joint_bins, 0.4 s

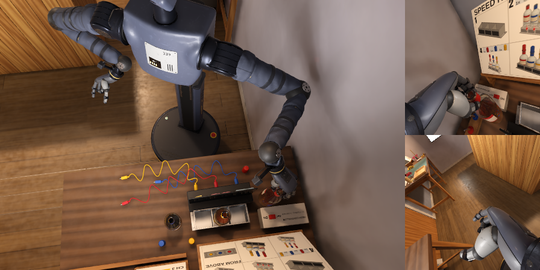R joints -15 67 -73 139 -37 -102 -145, 220 -332 165, 82 3 -57, -20 -92 -35, 53, tips 15 0 124, 15 93 125, 6 43 74, -10 40 66, -22 39 59. L joints -30 60 34 121 27 -91 83, 379 575 300, 15 4 -99, -27 -96 -8, 18, tips 15 -31 124, 21 -65 126, 4 -63 126, -12 -57 122, -28 -59 109. Torso joints 924. Base. Camera 639 341 1350, -33 -11 -94, -36 93 2

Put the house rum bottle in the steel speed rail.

128 128 128 128 128 128 128 140 128 128 128 128 128 128 128 128 128 128 128 128 128 128 128 148 148 98 109 143 168 107 10 128 128 128 128 128 128 128 128 128 128 128 128 128 128 128 128 128 128 128
